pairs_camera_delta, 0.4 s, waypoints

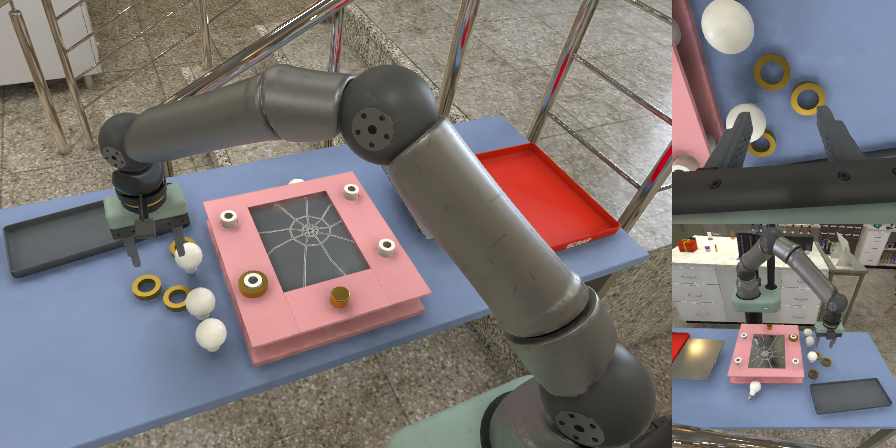R -290 47 845, -8 70 71, -92 23 -32, 59. Base. Camera 1626, 8 -70 -71

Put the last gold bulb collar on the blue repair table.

position x=+157 y=+18 z=-16 rotation rx=-0.1 ry=+0.1 rz=+0.0 | base forward=+0 left=+0 turn_left=+0.0
